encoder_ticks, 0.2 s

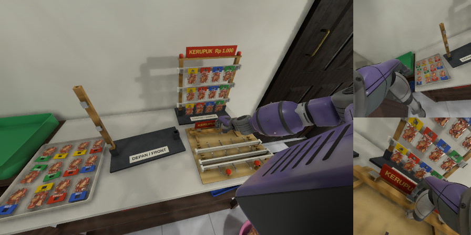R joints -45 96 28 96 -2 -26 113, 461 -532 758, 19 -8 -98, 90 -39 20, 29, tips 15 25 124, 21 70 125, 5 69 125, -13 70 122. L joints 23 85 55 130 95 -100 37, 356 343 1140, 0 0 -100, -100 0 0, 96, tips 15 12 123, 21 -106 124, 4 -106 125, -13 -107 122. Torso joints 387. Base. Head -32 40. Camera 172 -45 1276, 65 -41 -64, -53 -85 0
1540,3138,2368,3135,2029,1755,3333,29,15,25,124,21,70,125,5,69,125,-13,70,122,2306,3020,2673,3530,3125,905,2470,96,15,12,123,21,-106,124,4,-106,125,-13,-107,122,387,0,0,2048,1682,2503

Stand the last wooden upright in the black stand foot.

1594,3149,2317,3124,2149,1782,3234,29,15,25,124,21,70,125,5,69,125,-13,70,122,2306,3019,2673,3530,3125,904,2470,96,15,12,123,21,-106,124,4,-106,125,-13,-107,122,387,0,0,2048,1682,2503
